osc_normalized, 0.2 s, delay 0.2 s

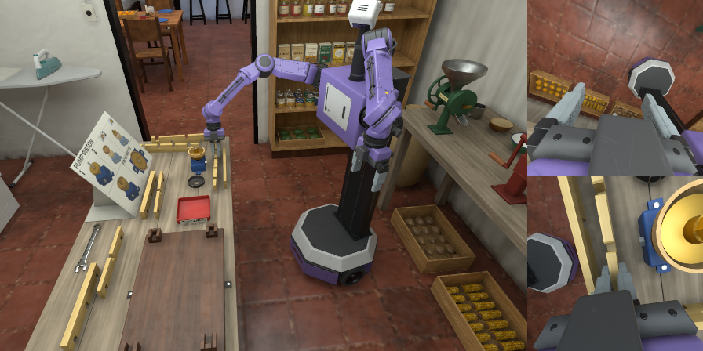R 645 -189 39, 9 31 -95, 96 -27 0, 13. L 313 477 299, 0 0 -100, 0 -100 0, 94. Base. Camera 868 1070 898, -27 -74 -62, -94 35 0

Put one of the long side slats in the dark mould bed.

[-0.001, 0.000, 0.131, 0.000, 0.000, 0.000, 1.00, 0.000, 0.000, 0.000, 0.000, 0.000, 0.000, -1.00, 0.000, 0.000, 0.000]
